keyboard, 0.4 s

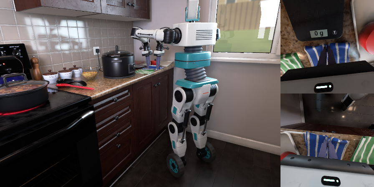R 166 295 1755, -9 99 6, -58 -1 -81, 7. L 79 299 1818, 8 99 -6, 59 0 81, 6. Base. Camera 1226, -1 31 95, 100 3 0

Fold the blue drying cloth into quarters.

R> d1 r14 L> r14 w1
